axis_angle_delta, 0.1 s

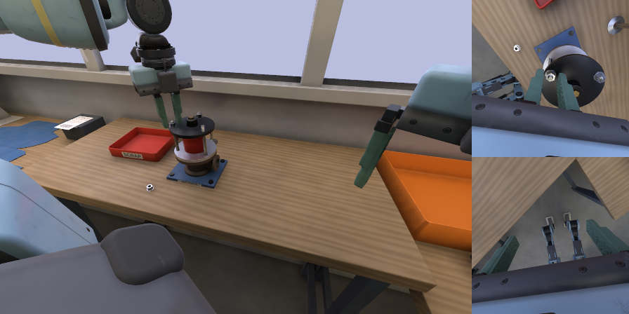R 432 17 207, 0 0 -100, 0 -100 0, 110. L 385 467 165, 1 0 -100, 98 -17 1, 22. Camera 202 63 357, 57 58 -58, 71 -70 0

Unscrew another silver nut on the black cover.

right position: 0.0 0.0 0.0
left position: 0.0 0.0 0.0; rotation: 0.00 0.02 -1.00 29.3
